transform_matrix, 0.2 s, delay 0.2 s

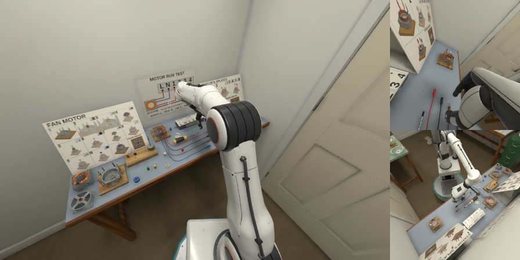R 671 67 112, 0 1 -100, 15 -99 -2, 26, tips 22 34 177, 22 100 178, 9 61 105, -14 57 94, -30 56 85. Base. Head -1 42. Camera 25 155 664, 74 -2 -67, -2 -100 0
matrix: 0.989 0.148 -0.004 0.671 0.148 -0.989 0.015 0.067 -0.002 -0.015 -1.000 0.112; gripper: 0.026; thumb: 0.022 0.034 0.177; index: 0.022 0.100 0.178; middle: 0.009 0.061 0.105; ring: -0.014 0.057 0.094; little: -0.030 0.056 0.085
base: 0.000 0.000 0.000
head: -0.024 0.735

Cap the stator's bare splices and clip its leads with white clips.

matrix: 0.998 0.065 -0.017 0.623 0.066 -0.997 0.041 0.151 -0.014 -0.042 -0.999 0.100; gripper: 0.025; thumb: 0.022 0.033 0.177; index: 0.022 0.099 0.178; middle: 0.008 0.061 0.105; ring: -0.014 0.058 0.093
base: 0.000 0.000 0.001
